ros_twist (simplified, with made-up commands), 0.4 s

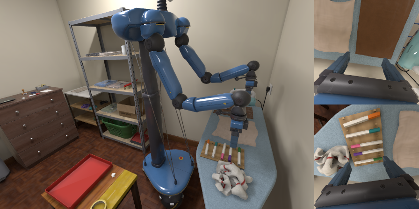R 545 -284 991, 0 0 -100, 0 100 0, 94. L 596 230 1044, 0 0 -100, 0 100 0, 94. Base. Camera 527 -964 1476, -48 78 -41, 86 50 -8

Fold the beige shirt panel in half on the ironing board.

right_twist: {linear: {x: 0.028, y: 0.050, z: -0.016}, angular: {x: 0.00, y: 0.00, z: 0.49}}
right_gripper: {position: 0.082}
left_twist: {linear: {x: 0.012, y: -0.039, z: -0.035}, angular: {x: 0.00, y: 0.00, z: -0.49}}
left_gripper: {position: 0.082}
cmd_vel: {linear: {x: 0.001, y: 0.000}, angular: {z: 0.000}}
